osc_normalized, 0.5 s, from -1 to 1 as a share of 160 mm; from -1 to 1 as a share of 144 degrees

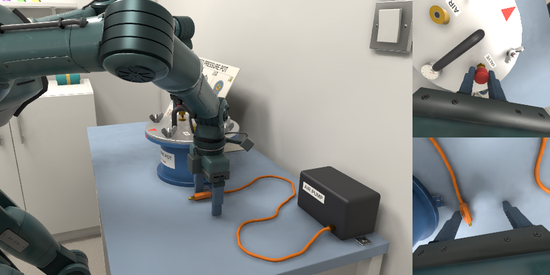R 478 -193 18, -1 6 -100, 7 -100 -6, 86. L 497 60 174, 1 0 -100, -68 74 0, 26. Base. Camera 231 -846 402, 33 89 -32, 94 -35 0

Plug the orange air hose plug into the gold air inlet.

[-0.001, -0.003, -0.010, 0.000, 0.001, 0.000, 0.66, 0.003, 0.003, -0.046, -0.002, 0.001, 0.001, 0.67, 0.000, 0.000, 0.000]
